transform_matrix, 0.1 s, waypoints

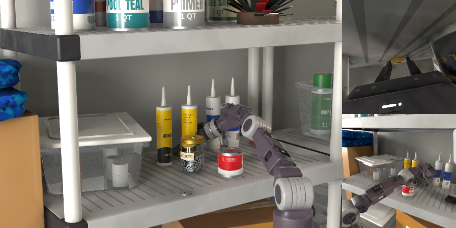R 819 97 19, 56 65 -51, -76 65 0, 48. Camera -1155 698 563, 94 -27 -20, -28 -96 -1
matrix: -0.336 -0.756 0.561 0.819 -0.388 0.654 0.650 0.097 -0.858 0.001 -0.513 0.019; gripper: 0.048

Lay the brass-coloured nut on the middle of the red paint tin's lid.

matrix: -0.333 -0.762 0.556 0.819 -0.390 0.648 0.654 0.097 -0.858 0.001 -0.513 0.018; gripper: 0.008
